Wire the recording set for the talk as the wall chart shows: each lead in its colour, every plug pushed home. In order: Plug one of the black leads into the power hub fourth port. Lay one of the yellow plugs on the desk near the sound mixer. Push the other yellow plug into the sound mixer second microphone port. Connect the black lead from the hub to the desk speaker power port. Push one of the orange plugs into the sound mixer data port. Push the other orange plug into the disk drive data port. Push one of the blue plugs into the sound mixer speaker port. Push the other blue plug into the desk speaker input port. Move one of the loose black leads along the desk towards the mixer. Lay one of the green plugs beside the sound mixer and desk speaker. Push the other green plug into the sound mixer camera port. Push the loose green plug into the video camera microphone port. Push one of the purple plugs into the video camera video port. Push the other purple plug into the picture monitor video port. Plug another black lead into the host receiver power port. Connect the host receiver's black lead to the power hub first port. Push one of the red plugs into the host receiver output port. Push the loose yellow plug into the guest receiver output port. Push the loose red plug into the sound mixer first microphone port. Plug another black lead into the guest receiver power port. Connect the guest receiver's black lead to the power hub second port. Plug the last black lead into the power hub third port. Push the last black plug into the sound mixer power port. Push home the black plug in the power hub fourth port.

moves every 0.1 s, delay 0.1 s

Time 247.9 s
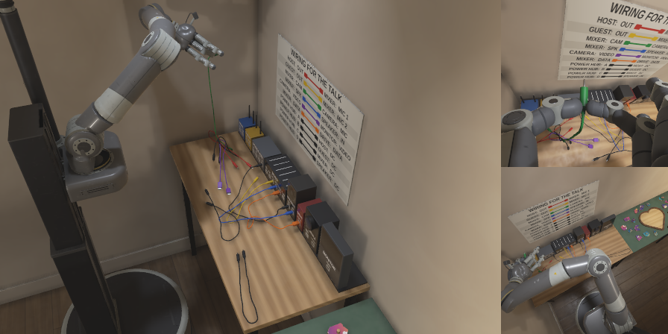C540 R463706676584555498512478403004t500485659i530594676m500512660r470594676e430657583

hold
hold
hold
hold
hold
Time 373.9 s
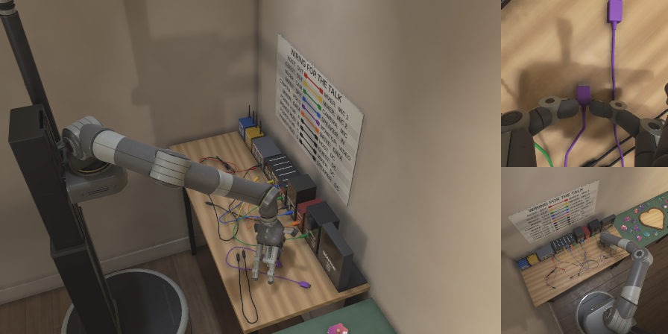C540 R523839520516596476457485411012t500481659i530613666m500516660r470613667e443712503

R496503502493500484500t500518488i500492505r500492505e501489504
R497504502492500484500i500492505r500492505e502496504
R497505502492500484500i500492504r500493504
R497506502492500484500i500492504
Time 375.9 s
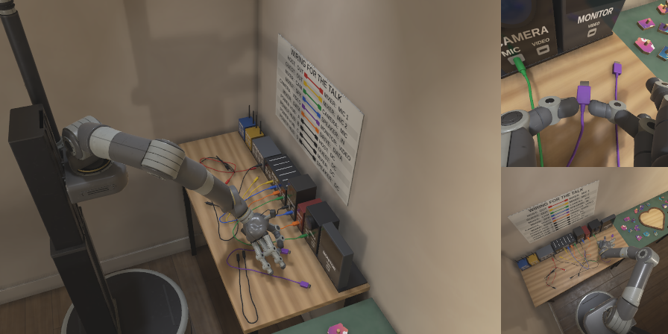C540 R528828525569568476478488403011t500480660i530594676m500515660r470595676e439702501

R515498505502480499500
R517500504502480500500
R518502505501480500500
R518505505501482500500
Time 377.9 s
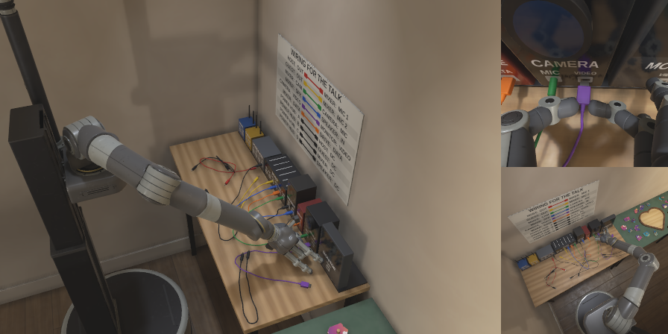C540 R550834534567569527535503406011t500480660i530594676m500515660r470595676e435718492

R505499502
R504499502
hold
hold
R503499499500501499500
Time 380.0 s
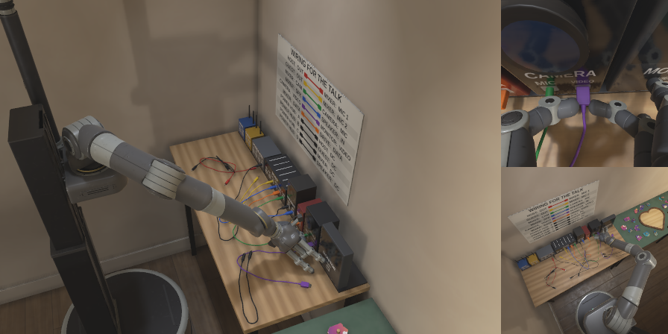C540 R553834534569569522528502404012t500481659i530595676m500516661r470595676e439717496

Rt500499500m500501500
R500500501t500498500m500502500
Rt500496500m500504500
Rt500494500m500505500
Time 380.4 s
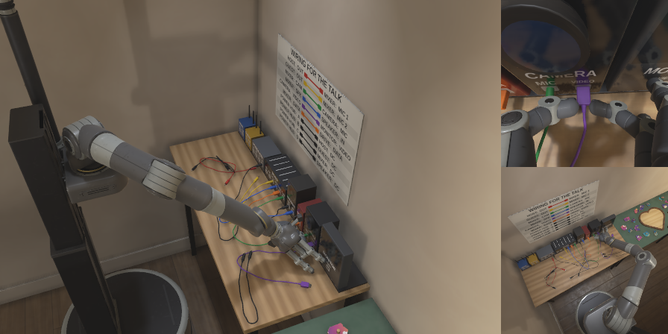C540 R553834534569569522528502404015t500479659i530595676m500517661r470595676e439717496

Rt500495499i500512494m500506499r500514492
Rt500498499i500516491m500503499r500519489
Ri500527482r500523486
Ri500517488r500517488
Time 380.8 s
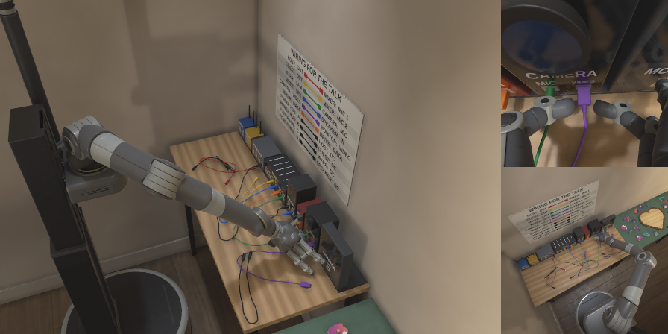C540 R553834535569569522528502404024t500475658i530612667m500522660r470613666e439717496

Ri500512491r500510492
Ri500505496r500505495
Rr500503497
Ri500501499
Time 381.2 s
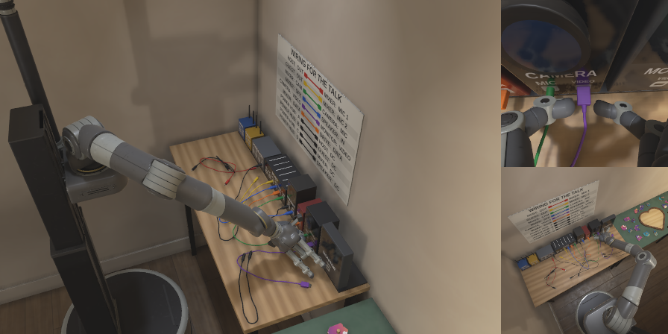C540 R553834534569569522528502404024t500475658i530624658m500522660r470623658e439717496

hold
R499498499
R496490495500502500500
R491481490499504499500
R484478480497509499500
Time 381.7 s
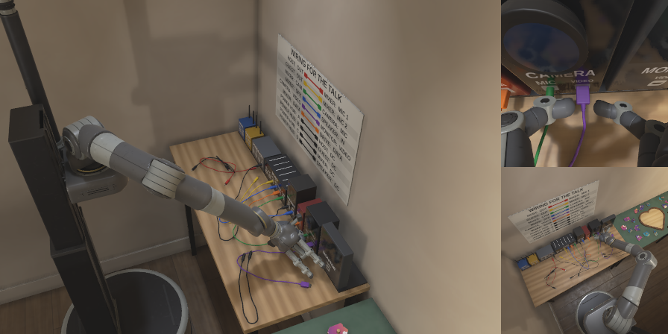C540 R552831533570569520526502403024t500475658i530624657m500522660r470624657e437712495

R478482470496515499500m500499500
R476491461495519499500t500503498i500498501m500496498r500499501
R477500456494522500500t500501500i500500499m500499500r500501500
R482508455493522500500t500503498i500499501m500496498r500498502
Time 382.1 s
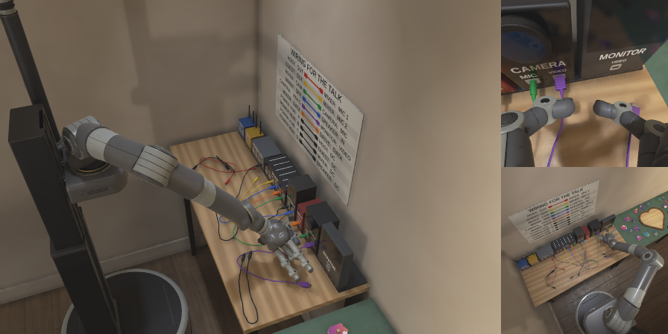C540 R542825518573568499502496400021t500476658i530623658m500520659r470624657e434700495

R487515459493521500500t500501501i500502499m500501501r500501500
R494520470495516501500e511513509
R500520481496509501500t500500501
R502513491
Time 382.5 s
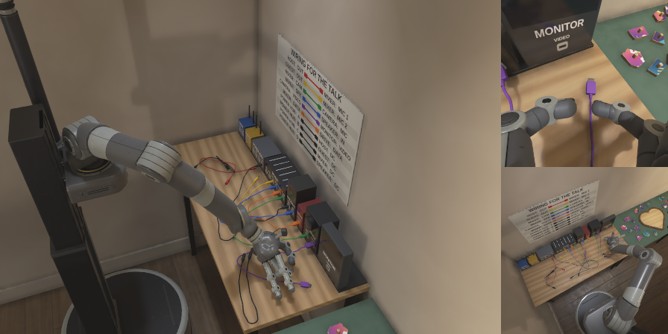C540 R538830503570568476477489403019t500478658i530625657m500520660r470625657e437702498

R501504498499501500500
hold
hold
R509507496500501500500
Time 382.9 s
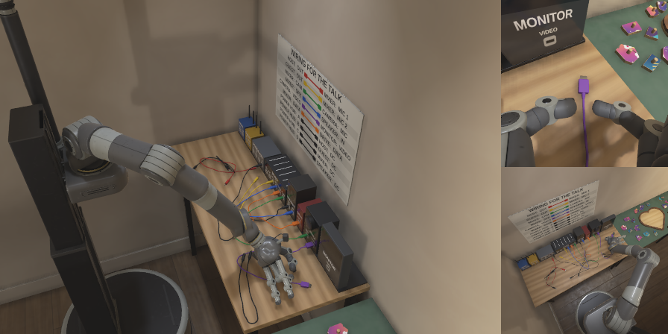C540 R538833500569567472474487404020t500477658i530625657m500520660r470624658e439705499

R518513493500502500500
R517516494500502500500
R512516496
R506513496500501500500
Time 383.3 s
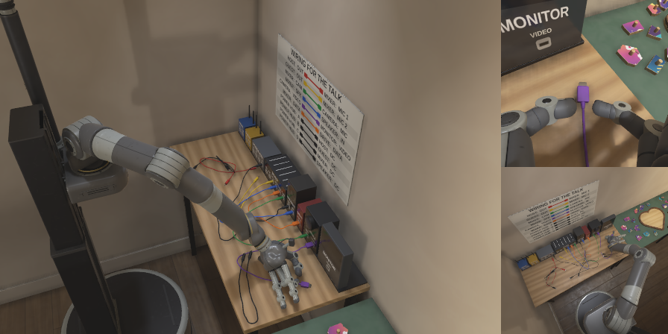C540 R544838498568568471472487405020t500477658i530625657m500520660r470624658e442711502

R502510499
R501507500
hold
Rr500498501
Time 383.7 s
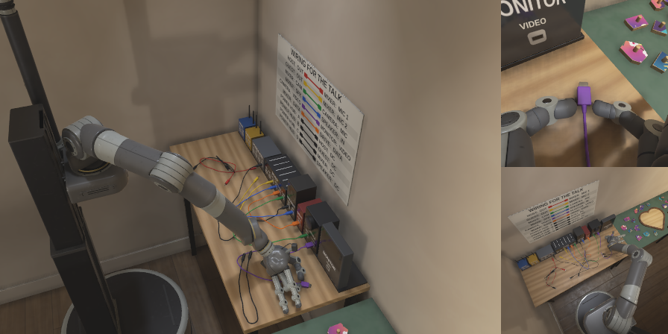C540 R546843497568567471472487405019t500478658i530625657m500520660r470624658e443716503

Rt500504500m500496500r500501499
Rt500505500m500495500
Rm500495500
Rt500503500m500498500
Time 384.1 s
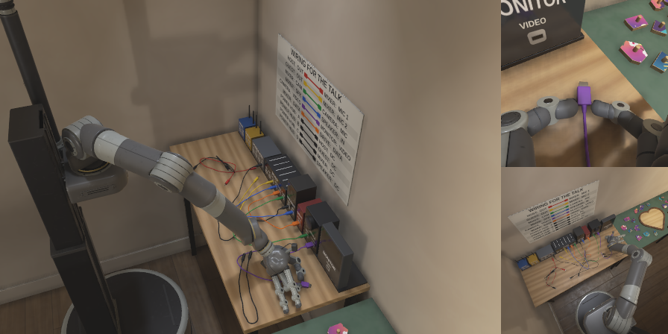C540 R546843497568568470472487405014t500480658i530625657m500518660r470623659e443716503

Rt500501499i500498501m500494497r500500499
Rt500502498i500497503m500493496r500499501
Rt500503498i500496503m500491496r500498502
R500502500t500504498i500493506m500491496r500497502
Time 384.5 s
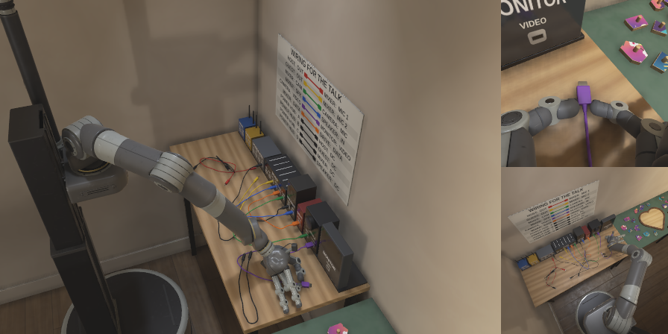C540 R546843497568567470472487405013t500481658i530623659m500517660r470622659e443716503

Rt500505498i500494505r500497503
Ri500494504m500490495r500496503
Rt500506497i500497502m500489494r500494505
R499501500500500500500i500497502m500488494
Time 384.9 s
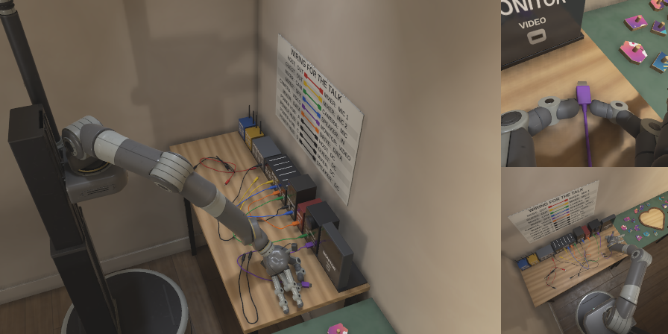C540 R546843497568567470472486405013t500481657i530616664m500517661r470622660e443716503

R499496500499500498500t500507497i500497502r500493505
R498489500497500494500t500508496i500496503m500487493
R497484500494499491500i500496502m500486493r500495504
R496483500492498488500t500509495i500496502m500485492r500493504
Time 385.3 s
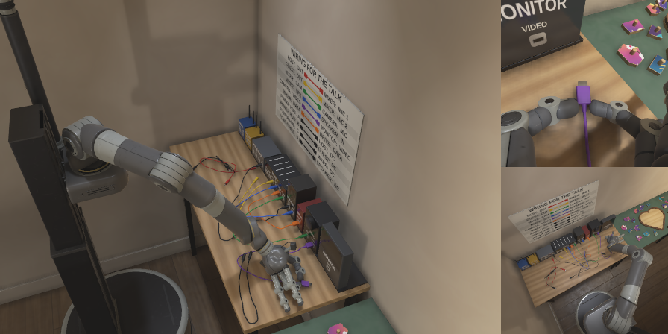C540 R545840497570564468471485405013t500481658i530612667m500516661r470615665e442715502

R496484500491494486500i500497502r500494504
R497484499491491485500t500510495m500484491
R497486499493489486500i500498501r500497502
R497488499495487488500t500511494i500498501m500483490
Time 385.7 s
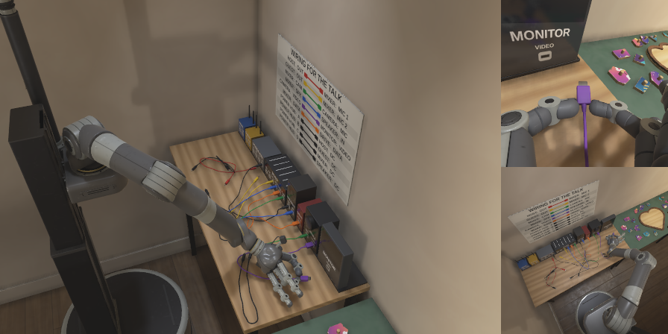C540 R544833497583546467475478406012t500481658i530608669m500516661r470609669e437719495

R498489499496486489500
R499491499498486491500i500498501m500481489r500497501
R500492499499486493500
R501493499500486494500t500512493i500497502m500480488r500498501
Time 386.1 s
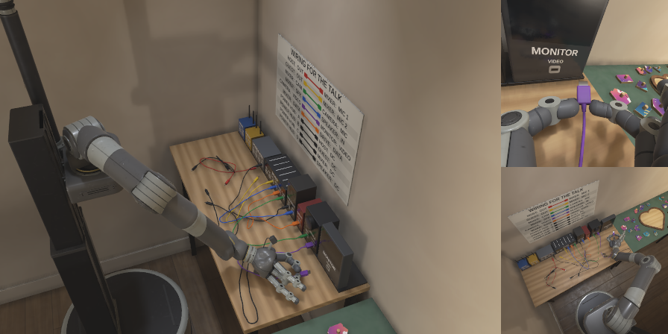C540 R543827497594529485492475404012t500481658i530605670m500516661r470605671e430723487

R501494500501485496500t500513492i500497502r500498501
R502495500501485498500m500479487r500498502
R503497500502486501500
R505498500503487504500t500514491i500498501m500478486r500497502
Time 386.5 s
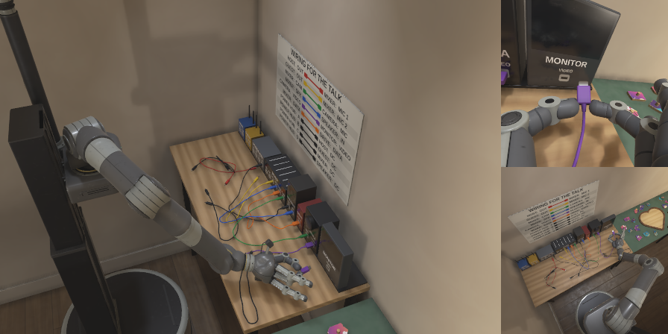C540 R544825498597525506512476404012t500481658i530603672m500516661r470603672e427723484

R507499501502487507500
R509501503502488509500t500515491i500497502m500476485r500497501
R511503504501491512500
R512505504500494515500t500516490i500497502m500475484r500498501
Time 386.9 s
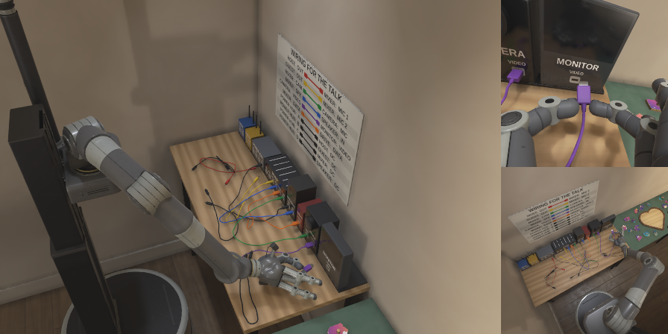C540 R547825499592533522530481406012t500481658i530601673m500516661r470600674e430720486

R513506505499497517500
R514508506498500518500t500517489i500497501m500474483r500497501
R514509506497502516500
R513509506497504513500
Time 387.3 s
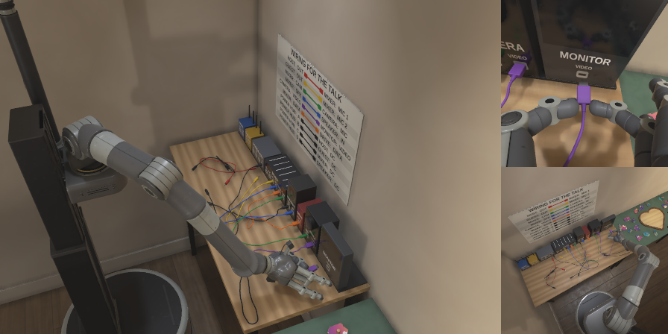C540 R552829501580554527538489408012t500481658i530598675m500516660r470598675e438714496

R512509505498506510500i500498501r500499501
R511508505498506508500
R506505503499504504500
R502501501499502501500
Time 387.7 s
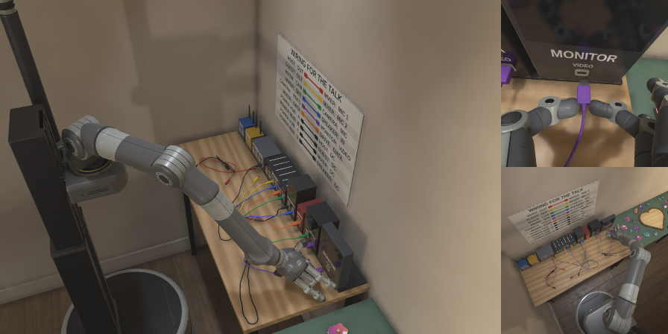C540 R558833503572567520533492406012t500481658i530595676m500516660r470596676e445713507

Rt500516490i500499500m500476485r500498500
Rt500513492i500497501m500481489r500496501
Rt500509494i500495502m500486492r500495502
Rt500508495i500498501m500488494r500498501
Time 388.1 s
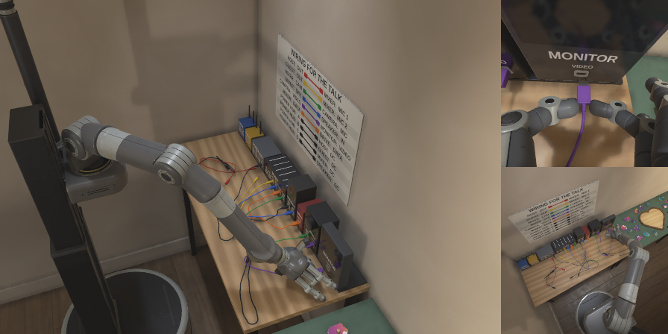C540 R558834503571568518532492405012t500481658i530593677m500516661r470592677e446712508

R502500502501500501500i500501500r500501500
R505501504503500503500m500488493
R507502505504500504500
R506501504i500501499r500502499
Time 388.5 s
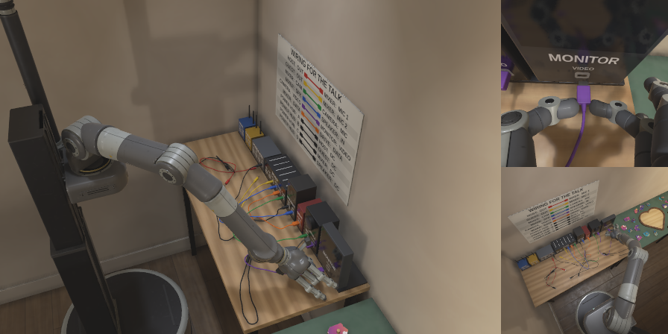C540 R559834504570569519532495405012t500481658i530593677m500516661r470592677e447713510

R505499503
R505499502i500501499
R504500502
hold
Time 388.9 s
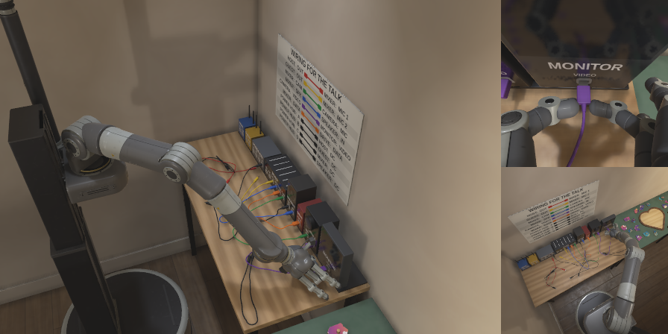C540 R562834506568570521532497405012t500481658i530593677m500516661r470594676e449715513

Rt500510494i500501500m500485492
R502500501t500511493m500482490
Rt500513492m500480488
Rt500515490m500476485
R502499502t500517489m500474483
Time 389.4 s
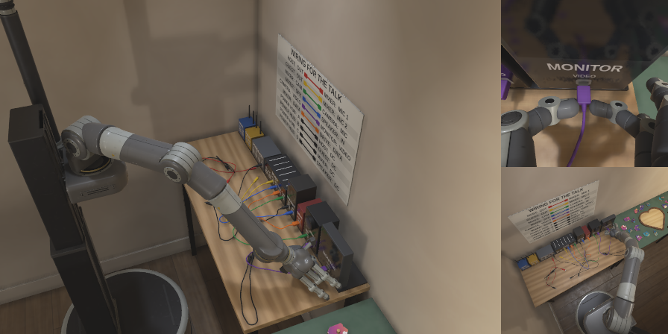C540 R562834506568570521532497405012t500481658i530595676m500516660r470594676e449715513

R503499502
R505500503
R507500503
R509501505
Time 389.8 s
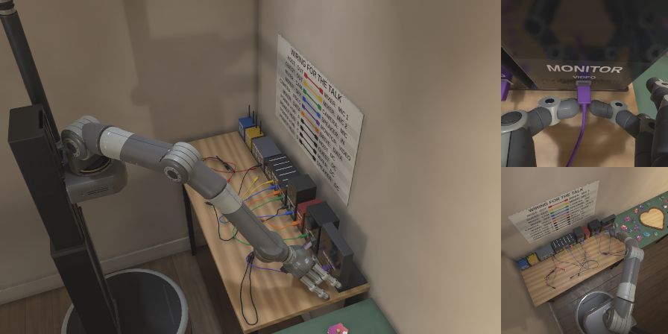C540 R563834506568570521532497405012t500481658i530595676m500517660r470594676e449716514

R510501505500501499500
R511501505500502499500
R511501504500502500500
R510501503500503500500
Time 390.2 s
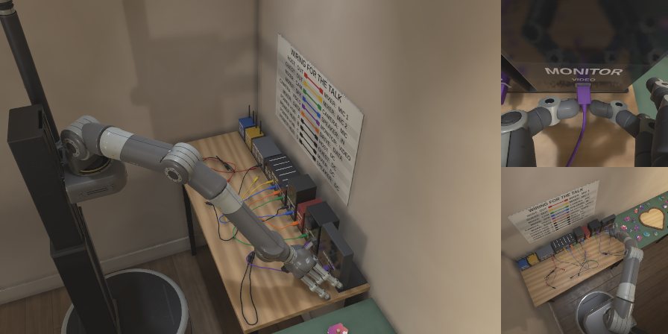C540 R564835506569570519530497405013t500481657i530595676m500517660r470594676e450717514

R506500502
R503499502
R502499502
hold
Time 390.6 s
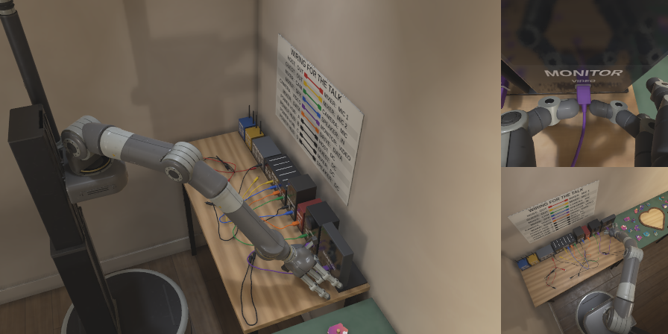C540 R564834506569570518528497404013t500481657i530595676m500517660r470594676e450716514

hold
R501500502
R499500501t500513493m500479488
Rt500504498m500492497
Rt500499500m500501500
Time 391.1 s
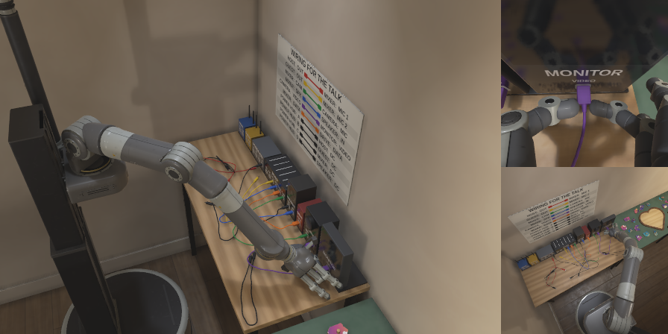C540 R564834506569570518528497404012t500481658i530595676m500517661r470594676e450715514

Rt500497500m500502500
Rt500496500m500504500
Rt500495500m500505500
Ri500515492r500514493
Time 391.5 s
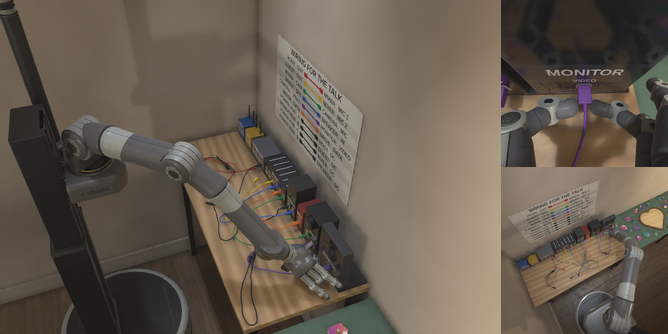C540 R564834507569570518528497404016t500479658i530595676m500518661r470594676e450715514

Ri500519489r500520489
Ri500519488m500501499r500522486
Ri500515489r500516489
Ri500511491r500511491
